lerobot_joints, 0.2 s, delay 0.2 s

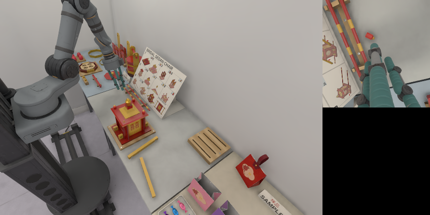R joints -28 -1 29 130 -48 33 127, 480 127 842, 11 -28 -95, -94 -34 0, 32. Torso joints 720. Base. Camera 146 -699 1505, 46 55 -70, 80 -60 5
{"j1.pos": -28.0, "j2.pos": -0.9, "j3.pos": 29.5, "j4.pos": 130.3, "j5.pos": -47.6, "j6.pos": 32.9, "j7.pos": 126.5, "grip.pos": 25, "t1.pos": 720.0, "forward.pos": 0.0, "left.pos": 0.0, "turn_left.pos": 0.0}

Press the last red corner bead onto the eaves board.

{"j1.pos": -14.2, "j2.pos": 0.1, "j3.pos": 32.8, "j4.pos": 132.2, "j5.pos": -13.8, "j6.pos": 17.5, "j7.pos": 95.5, "grip.pos": 25, "t1.pos": 720.0, "forward.pos": 0.0, "left.pos": 0.0, "turn_left.pos": 0.0}
